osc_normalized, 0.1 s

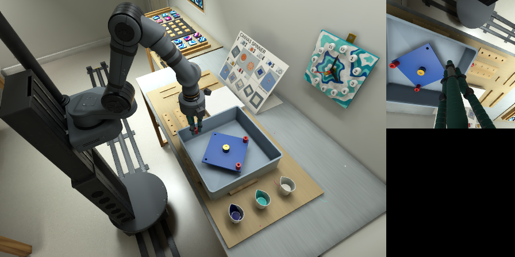R 439 -201 993, -1 0 -100, -89 46 1, 20. Base. Camera 228 -768 1737, 21 60 -77, 90 -43 -9

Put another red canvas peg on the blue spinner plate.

[0.000, -0.133, -0.045, 0.000, 0.000, 0.000, 0.80, 0.000, 0.000, 0.000]
